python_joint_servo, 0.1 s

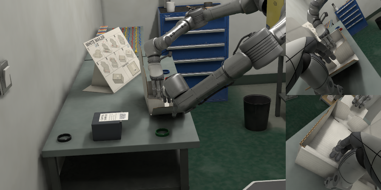R joints 61 45 -70 91 97 -54 -45, 634 -118 901, 0 -6 -100, -4 100 -6, 50, tips 13 16 134, 25 83 135, 6 83 135, -12 80 131. L joints 62 66 -96 87 -10 39 67, 591 206 953, 3 -35 -94, -10 93 -35, 69, tips 12 -9 134, 25 -94 136, 7 -94 135, -11 -94 131. Torso joints 815. Base. Camera 686 1707 1580, 2 -94 -35, -100 1 -6
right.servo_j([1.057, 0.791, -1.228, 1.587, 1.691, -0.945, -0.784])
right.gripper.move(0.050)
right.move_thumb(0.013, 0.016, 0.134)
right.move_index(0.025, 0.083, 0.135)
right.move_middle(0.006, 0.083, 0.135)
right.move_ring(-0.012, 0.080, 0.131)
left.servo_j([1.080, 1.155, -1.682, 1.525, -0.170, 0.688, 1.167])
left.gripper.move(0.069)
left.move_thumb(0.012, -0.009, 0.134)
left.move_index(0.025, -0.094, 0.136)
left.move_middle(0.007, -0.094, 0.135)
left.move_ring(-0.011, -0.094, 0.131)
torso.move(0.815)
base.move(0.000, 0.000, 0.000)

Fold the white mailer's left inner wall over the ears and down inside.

right.servo_j([1.055, 0.784, -1.238, 1.582, 1.678, -0.944, -0.781])
right.gripper.move(0.047)
right.move_thumb(0.013, 0.020, 0.134)
right.move_index(0.025, 0.083, 0.136)
right.move_ring(-0.012, 0.079, 0.131)
left.servo_j([1.049, 1.114, -1.678, 1.489, -0.168, 0.676, 1.140])
left.move_thumb(0.011, -0.009, 0.134)
left.move_index(0.025, -0.093, 0.136)
